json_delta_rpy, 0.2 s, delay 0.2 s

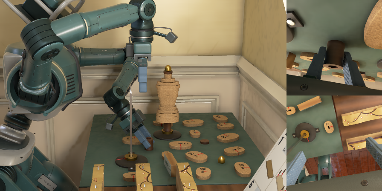R 369 -308 317, 0 0 -100, 0 -100 0, 110. L 401 -37 24, 59 -25 -77, 39 92 0, 31. Base. Camera 324 -1604 644, 4 96 -27, 100 -4 0

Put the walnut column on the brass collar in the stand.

{"left": {"position": {"x": -1.2, "y": -1.9, "z": 18.8}, "rotation": {"roll": 0.0, "pitch": 0.0, "yaw": -1.0}, "grip": 0.25}}
